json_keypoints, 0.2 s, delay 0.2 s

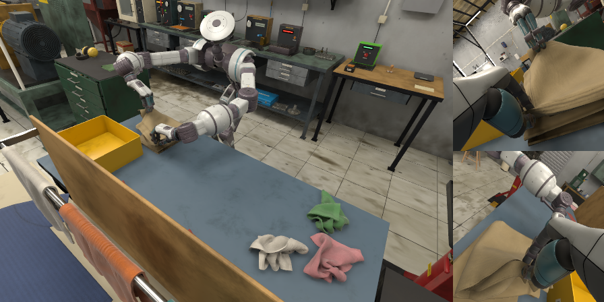R 860 46 163, 1 6 -100, 1 100 6, 2, tips 22 49 151, 28 71 154, 6 72 154. L 946 234 62, 8 -46 -89, -16 87 -46, 2, tips 23 -50 151, 30 -72 154, 6 -71 153. Base. Camera 1586 1126 825, -65 -45 -61, -60 80 5
{"right": {"points": [858.9, 39.1, 283.2, 859.5, 35.3, 162.7, 859.7, 57.3, 164.1], "thumb": [22.2, 49.3, 151.5], "index": [28.5, 71.3, 154.4], "middle": [6.2, 72.1, 153.9]}, "left": {"points": [937.2, 289.0, 168.7, 944.6, 243.6, 57.4, 948.1, 224.9, 67.3], "thumb": [22.9, -49.9, 151.0], "index": [29.9, -72.2, 153.9], "middle": [5.6, -71.5, 153.5]}, "base": [0.0, 0.0, 0.000]}

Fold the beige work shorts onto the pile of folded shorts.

{"right": {"points": [858.7, 38.9, 283.9, 859.4, 36.1, 163.5, 859.6, 56.0, 164.7], "thumb": [24.4, 72.5, 141.8], "index": [28.7, 53.1, 147.2], "middle": [6.2, 63.8, 149.8]}, "left": {"points": [937.1, 287.7, 195.1, 944.7, 241.7, 84.1, 947.9, 224.2, 93.3], "thumb": [25.0, -72.0, 142.1], "index": [29.2, -55.7, 147.3], "middle": [6.5, -63.2, 150.1]}, "base": [0.0, -0.1, 0.000]}
